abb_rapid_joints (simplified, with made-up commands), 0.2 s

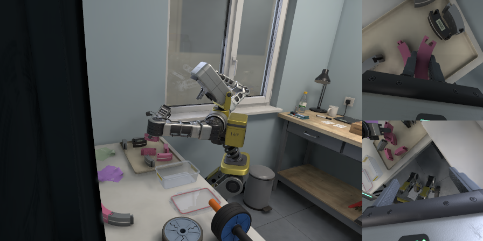R joints 57 118 -8 130 -34 82 18, 240 -267 329, 38 40 -83, 37 -89 -26, 110. L joints 97 36 -91 117 -109 85 80, 457 96 120, 44 -2 -90, -4 -100 1, 26. Torso joints 302. Base. Camera -124 1368 705, 27 -91 -32, -95 -31 6
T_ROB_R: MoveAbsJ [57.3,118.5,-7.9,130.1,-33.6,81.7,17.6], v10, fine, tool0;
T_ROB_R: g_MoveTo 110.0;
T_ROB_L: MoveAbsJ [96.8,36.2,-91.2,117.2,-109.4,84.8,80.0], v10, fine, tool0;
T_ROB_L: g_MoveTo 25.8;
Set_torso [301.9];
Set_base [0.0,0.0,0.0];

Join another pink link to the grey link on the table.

T_ROB_R: MoveAbsJ [56.8,118.6,-7.2,129.7,-33.4,81.9,17.6], v20, fine, tool0;
T_ROB_L: MoveAbsJ [99.0,47.7,-92.8,124.1,-108.3,85.1,80.5], v400, fine, tool0;
T_ROB_L: g_MoveTo 0.2;
Set_torso [299.6];
Set_base [-0.2,0.0,0.0];
